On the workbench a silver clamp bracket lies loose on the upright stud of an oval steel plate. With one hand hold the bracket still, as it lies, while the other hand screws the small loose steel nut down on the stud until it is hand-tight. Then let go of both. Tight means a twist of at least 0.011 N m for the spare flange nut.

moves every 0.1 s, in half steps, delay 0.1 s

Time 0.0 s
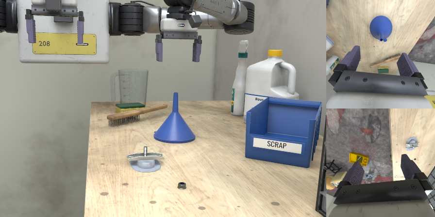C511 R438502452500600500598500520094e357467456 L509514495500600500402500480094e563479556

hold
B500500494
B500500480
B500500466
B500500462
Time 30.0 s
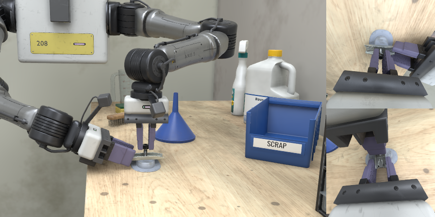C511 R482564436590539519520500402026e379532479 L490559438500600499400500502013e537497503

L498512504501626498500e499492497
L498512504501626498500e499494497
L498512504503626499500e497500497
L500512504502626501500e500498500
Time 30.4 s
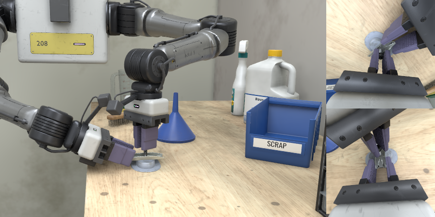C511 R482564436590539519520500402026e379532479 L490559438500600499439500580013e537495502

L500512504500626500500e499494497
L500512504500628500500
L498512504501626498500
L498512504501626498500
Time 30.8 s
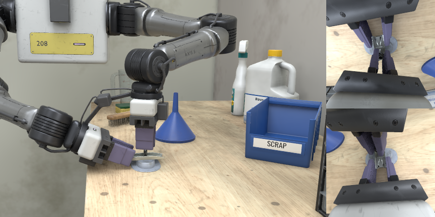C511 R482563436590539519520500402026e379532479 L490559438499600500525500597013e537494502

L498512504500626500500
L500512504500626500500e499496497
L500512504500626500500e499492497
L498512504501626498500e497496497
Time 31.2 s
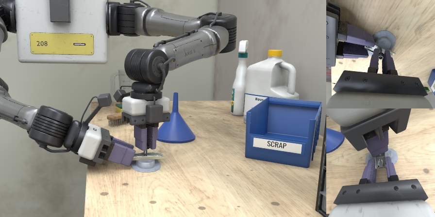C511 R482563436590539519520500402026e379532479 L490559438500600500591500541013e537493502

L498512504501618498500e497498497
L498512504500578500500
hold
hold
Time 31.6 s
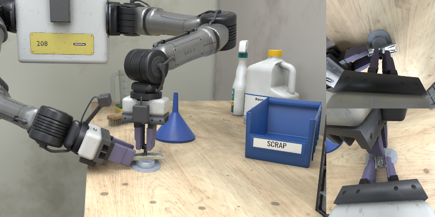C511 R482563436590539519520500402026e379532479 L490559438500600499597500476013e537492501

hold
L498512504502500501510
L498512504502500501506
hold
hold
